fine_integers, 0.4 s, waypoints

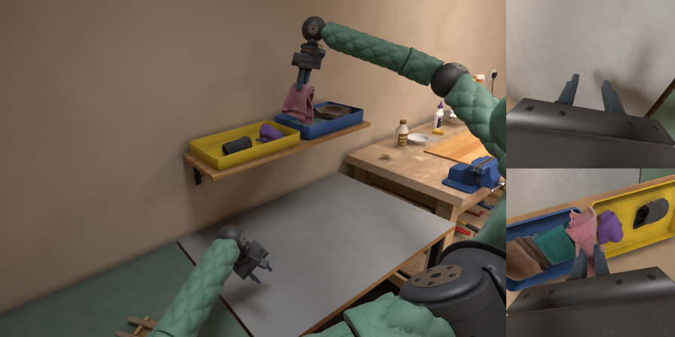R 909 -201 576, 7 23 -97, 0 97 23, 13. L 634 221 81, -1 -47 -88, 3 88 -48, 43. Camera -49 678 856, 75 -50 -43, -57 -82 -6
90879,-20139,57558,64,30507,3601,1350,63412,22084,8098,-476,-30401,7682,4260

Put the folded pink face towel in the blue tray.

94943,-20246,53841,-21,31079,4460,1055,63414,22071,8093,-469,-30406,7663,4260
